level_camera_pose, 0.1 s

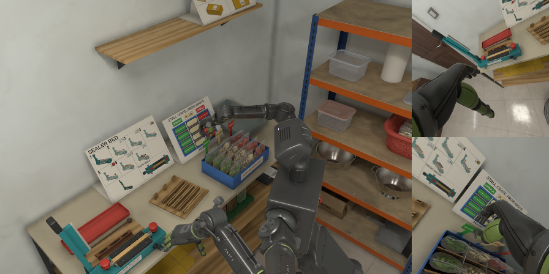R -39 1146 1542, -6 100 6, -74 -9 67, 21, tips 15 29 125, 24 65 125, 6 64 125, -10 40 66, -21 39 59. L -100 1016 749, 0 100 0, 93 0 -37, 96, tips 15 12 123, 21 -106 124, 4 -106 125, -13 -107 122, -28 -104 102. Base. Camera 1361, -2 60 80, 100 4 0
R490787636494600506426491567021t500500500i500500500m500500500r500500500l500500500 L475754437500600500593500463096t500500500i500500500m500500500r500500500l500500500 B500500500

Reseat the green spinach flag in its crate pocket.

R490778635494600506426492567021r500500499l501500499
